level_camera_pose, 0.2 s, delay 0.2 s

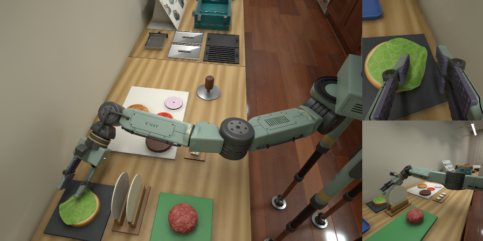R -325 653 317, -48 54 -68, -87 -22 44, 38. Base. Camera 729, -1 75 66, 100 1 0
R419663329452554432413478544038 B500500500

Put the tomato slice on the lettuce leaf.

R429663342435554447429480567089
